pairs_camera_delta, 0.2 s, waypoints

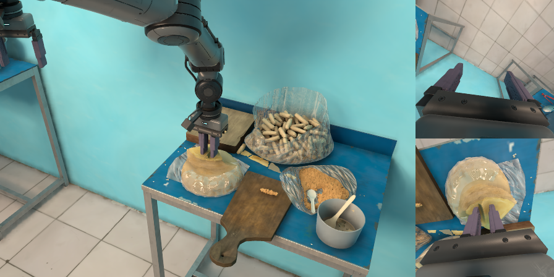R 4 35 1100, 0 82 57, -88 -27 38, 22. L -492 -206 1017, 0 82 57, -100 -4 7, 94. Base. Camera 1470, 0 -82 -57

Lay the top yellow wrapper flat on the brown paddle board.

R: position x=+2 y=+1 z=-1 rotation rx=-0.1 ry=+0.0 rz=+0.0 grip=-11 | L: position x=+0 y=+0 z=+0 | base forward=+0 left=+0 turn_left=+0.0
